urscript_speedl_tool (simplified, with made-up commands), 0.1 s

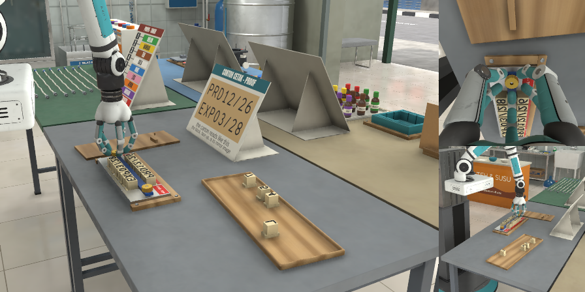R -303 481 1316, 0 100 0, 89 0 -46, 38, tips 0 -27 147, 26 -8 146, 15 21 147, -16 22 146, -26 -9 146. Base. Camera 530, 0 34 94, 100 0 0

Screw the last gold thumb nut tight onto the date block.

speedl(in_tool([0.001, -0.004, 0.001, 0.00, 0.00, -1.98]), a=5)
rq_move(194)
set_thumb([0.000, 0.000, 0.000])
set_index([0.000, 0.000, 0.000])
set_middle([0.000, 0.000, 0.000])
set_ring([0.000, 0.000, 0.000])
set_little([0.000, 0.000, 0.000])
set_base([0.000, 0.000, 0.00])
